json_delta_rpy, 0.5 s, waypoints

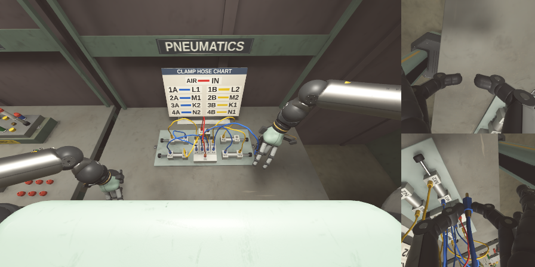R 390 -266 249, -21 27 -94, -94 19 27, 8, tips 0 -14 143, 23 78 145, 0 11 145, -23 81 144. L 262 387 122, 0 1 -100, 98 19 0, 16, tips 0 18 129, 23 -101 131, 0 -16 130, -23 -103 129. Base. Head 0 57. Camera 123 0 817, 54 0 -84, 0 -100 0

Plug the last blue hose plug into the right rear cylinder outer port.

{"right": {"position": {"x": 112.6, "y": -45.8, "z": 2.3}, "rotation": {"roll": 3.6, "pitch": -9.8, "yaw": 31.3}, "grip": 0.00, "thumb": {"thumb_x": 0.0, "thumb_y": 28.8, "thumb_z": -16.1}, "index": {"index_x": 0.0, "index_y": -0.3, "index_z": 0.2}, "middle": {"middle_x": 0.0, "middle_y": -41.3, "middle_z": -30.6}, "ring": {"ring_x": 0.0, "ring_y": -0.3, "ring_z": 0.2}}, "left": {"position": {"x": 0.1, "y": 0.2, "z": -0.1}, "thumb": {"thumb_x": 0.0, "thumb_y": -0.9, "thumb_z": -0.1}, "index": {"index_x": 0.0, "index_y": -2.2, "index_z": -1.4}, "middle": {"middle_x": 0.0, "middle_y": 0.2, "middle_z": -0.1}, "ring": {"ring_x": 0.0, "ring_y": 0.6, "ring_z": 0.2}}, "base": {"forward": 0.1, "left": 0.0, "turn_left": 0.0}}
